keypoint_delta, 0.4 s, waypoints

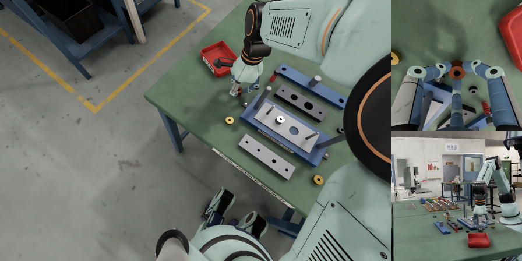R 154 504 354, 0 100 0, 61 0 79, 23, tips 0 -19 146, 16 10 146, -18 11 145. Base. Camera 534, 0 93 36, 100 0 0

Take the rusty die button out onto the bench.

R501508499508500511491500489t500501499i499499499m501499499 B500500500
